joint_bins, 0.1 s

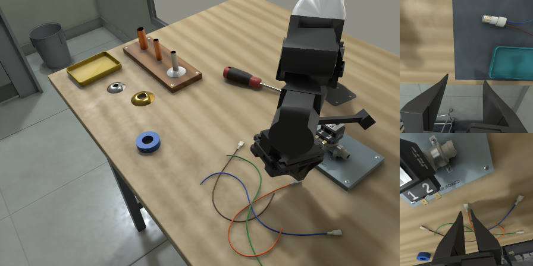R joints 41 16 106 52 97 44, 300 -75 881, 16 -2 -99, 6 100 -1, 19. L joints 1 24 78 78 91 1, 397 296 958, 0 2 -100, 1 100 2, 75. Camera 603 220 1385, -27 -66 -70, -89 45 -9

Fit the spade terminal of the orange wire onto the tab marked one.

128 128 132 124 128 130 63 128 128 128 128 128 128 255
